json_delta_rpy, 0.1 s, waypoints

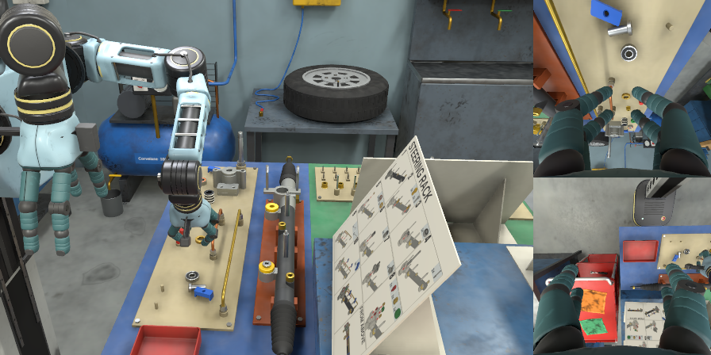R 308 -363 411, 0 0 -100, 0 100 0, 112, tips 19 -66 131, 19 66 131, -19 66 131, -19 -66 131. L 379 28 112, -2 45 -89, -100 -4 0, 25, tips 18 20 131, 19 -20 131, -19 -21 131, -19 21 131. Base. Camera 594 -893 757, -5 88 -47, 100 6 0

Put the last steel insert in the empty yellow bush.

{"right": {"position": {"x": 0.1, "y": 0.1, "z": -0.1}, "rotation": {"roll": 0.0, "pitch": -0.1, "yaw": 0.0}}, "left": {"position": {"x": -4.2, "y": -26.7, "z": -17.0}, "rotation": {"roll": 10.1, "pitch": 0.1, "yaw": -33.3}, "thumb": {"thumb_x": 0.0, "thumb_y": 0.6, "thumb_z": -0.1}, "index": {"index_x": 0.0, "index_y": -0.1, "index_z": -0.1}, "middle": {"middle_x": 0.0, "middle_y": 0.4, "middle_z": -0.1}, "ring": {"ring_x": 0.0, "ring_y": 0.3, "ring_z": -0.1}}, "base": {"forward": 0.1, "left": -0.4, "turn_left": 0.0}}
